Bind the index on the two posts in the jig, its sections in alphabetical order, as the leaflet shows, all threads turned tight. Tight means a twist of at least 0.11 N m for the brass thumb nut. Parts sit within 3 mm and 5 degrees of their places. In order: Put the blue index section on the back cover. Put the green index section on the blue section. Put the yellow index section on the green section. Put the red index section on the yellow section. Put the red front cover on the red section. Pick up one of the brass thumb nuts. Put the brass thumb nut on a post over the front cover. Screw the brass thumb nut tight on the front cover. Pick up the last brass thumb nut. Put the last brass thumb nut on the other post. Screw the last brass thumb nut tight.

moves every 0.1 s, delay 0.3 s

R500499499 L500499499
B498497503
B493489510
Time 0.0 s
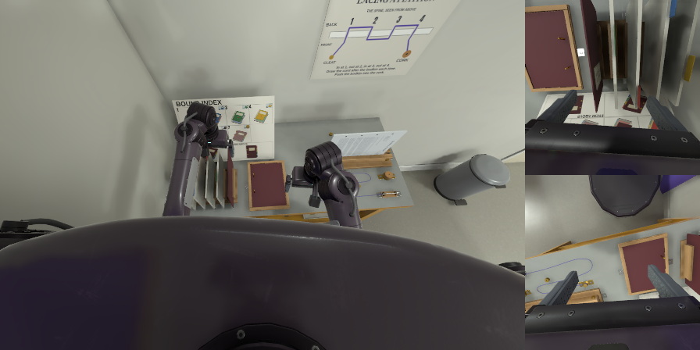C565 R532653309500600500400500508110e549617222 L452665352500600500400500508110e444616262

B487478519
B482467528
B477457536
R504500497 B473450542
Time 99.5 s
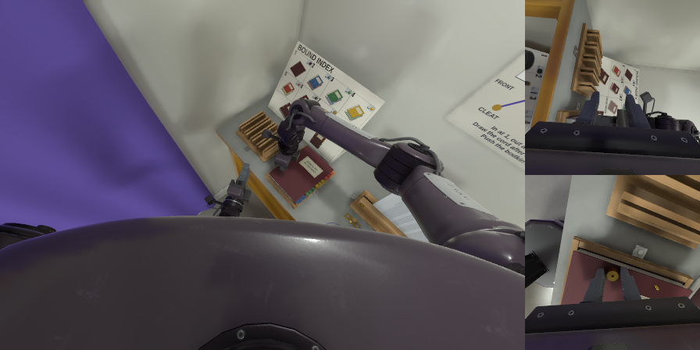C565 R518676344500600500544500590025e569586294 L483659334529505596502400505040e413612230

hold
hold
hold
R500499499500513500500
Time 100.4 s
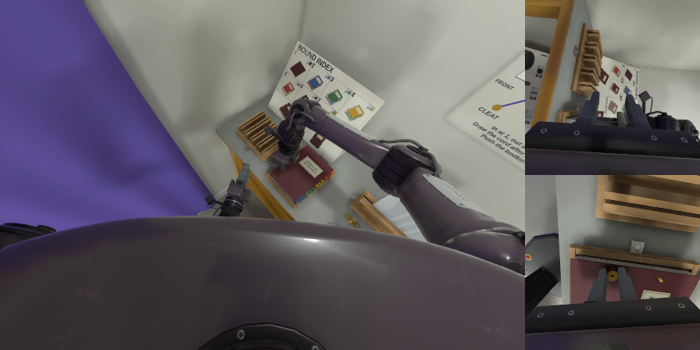C565 R518676344500600500574500568017e568588293 L483659334529505596502400505040e413612230

R499499498500555500500e493513491
R499499498500554500500
R499499498500554500500
R499499498500555500500
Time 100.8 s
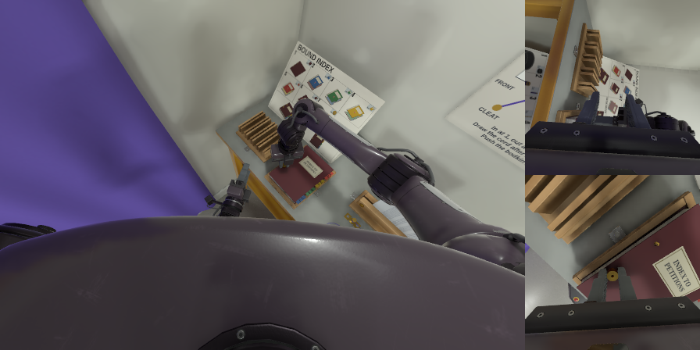C565 R518676344500600500600500492017e566593289 L483659334529505596502400505040e413612230

R499499498500555500500
R498500499500554500500
R498499499500555500500
R498499499500555500500e488511489
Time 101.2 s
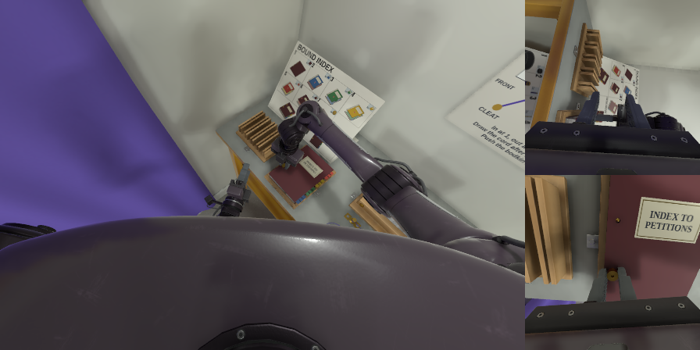C565 R518676344500600500561500421017e564597286 L483659334529505596502400505040e413612230

R498499499500555500500
R498500499501554500500
R498499500501554500500
R498499500501555501500e482515479
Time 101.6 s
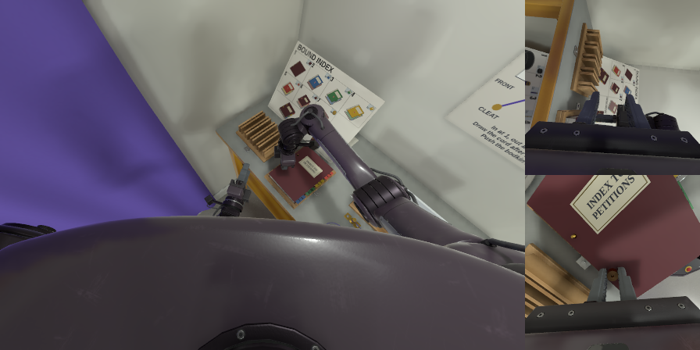C565 R518676344501600499482499402017e559602281 L483659334529505596502400505040e413612230

R498499500501555501500
R499499500500555500500
R499499500500554500500
R499500500501555500500
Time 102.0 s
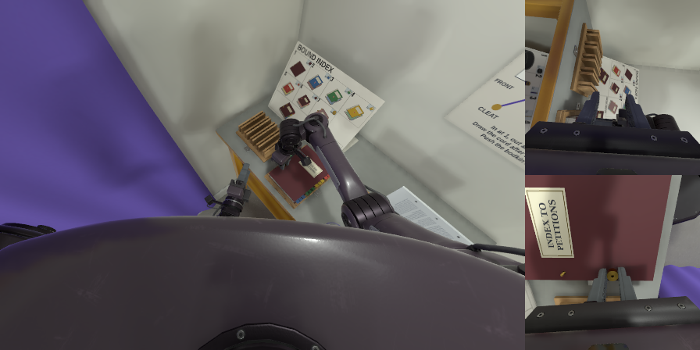C565 R518676345501600500415500447017e553608273 L483659334529505596502400505040e413612231

R499499500501555500500
R500499500501555500500
R500499500501555500500
R500500500501555500500
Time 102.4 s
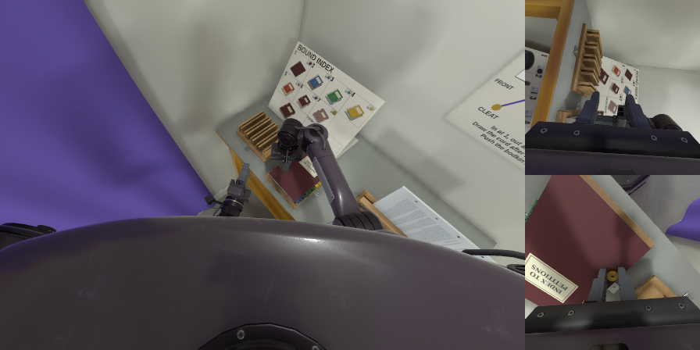C565 R518676345501600499404501527017e549612266 L483659335529505596502400505040e413612231

R500500500500554500500
R500499500500554500500
R501499499501554500500
R501500499501554500500
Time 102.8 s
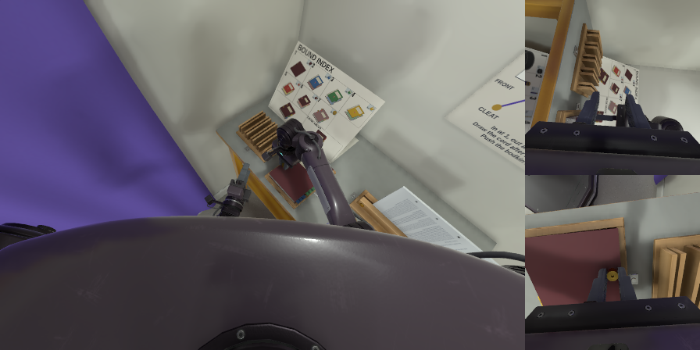C565 R518676345500600499456501590017e547614261 L483659335529505596502400505040e413612231

R500500499500554500500
R500499498500552500500
R500499498500544500500
R500499498500532500510
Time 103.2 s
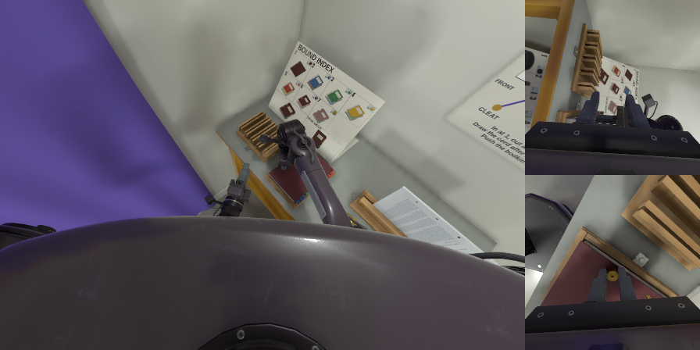C565 R518676345500600500527500596017e546614259 L483659334529505596502400505040e413612231

R500499499500517500508
hold
hold
hold
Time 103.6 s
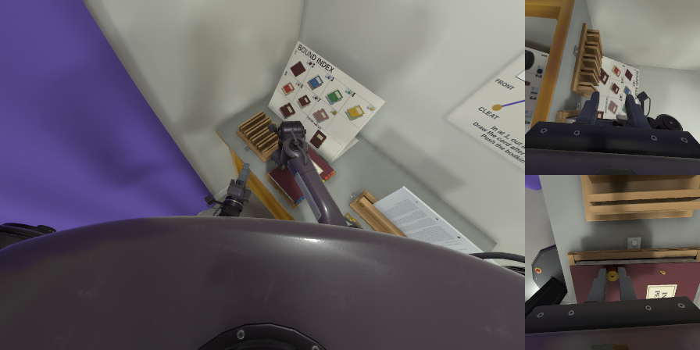C565 R518676345500600499577500564022e543614259 L483659334529505596502400505040e413612230

hold
hold
hold
hold
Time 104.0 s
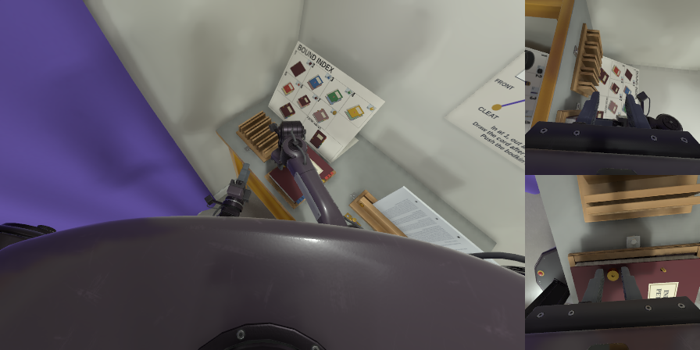C565 R518676345500600499577500564025e543614259 L483659334529505596502400505040e413612231

hold
R501500499500488500500
R501500499500474500500
R501499499500461500500
R501499499500451500500
R501500499500447500500
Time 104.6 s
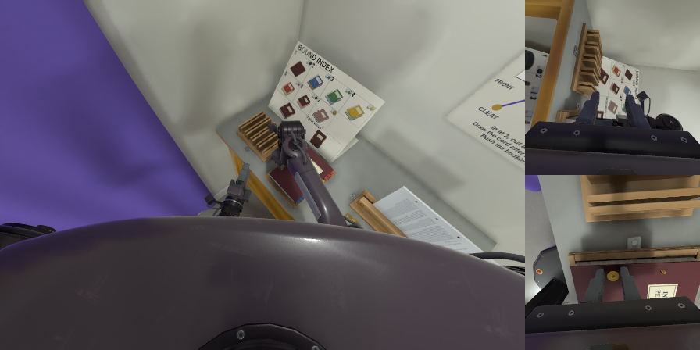C565 R518676345500600499568500573025e544614259 L483659334529505596502400505040e413612231

R500499499500446501500
R500499499500446501500e505498507
R501499499500447501500
R501500499500447500500
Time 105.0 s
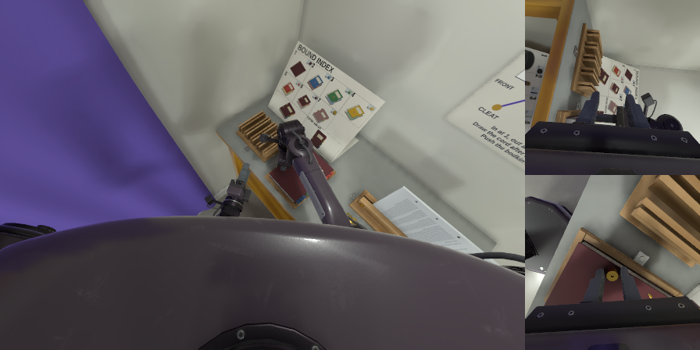C565 R518676345501600499501501600025e546614259 L483659334529505596502400505040e413612231

R500499499500446500500
R500499499499446501500
R500499499499447501500
R500499499500447500500e507493518
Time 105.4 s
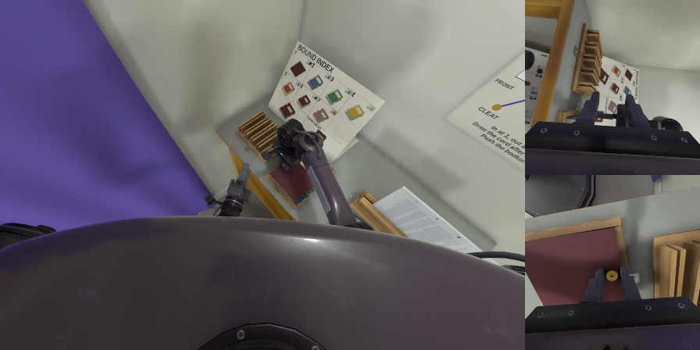C565 R518676345501600500427500568025e548613262 L483659334529505596502400505040e413612231

R501500499500446500500
R501499499499446500500
R500499499499447500500
R500499499500447500500
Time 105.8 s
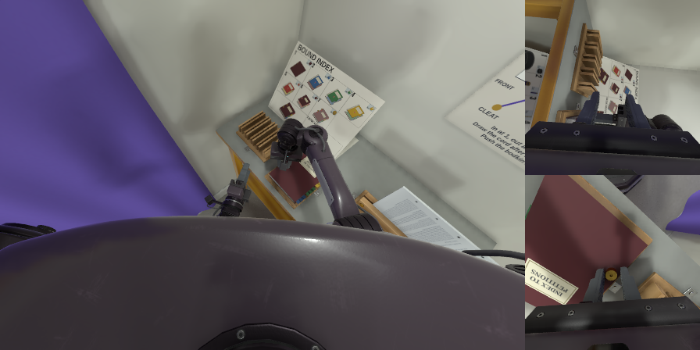C565 R518676345501600500400501492025e551610269 L483659334529505596502400505040e413612231

R501499499500447501500
R501499499499447501500
R501499499499446500500
R500499499500446500500
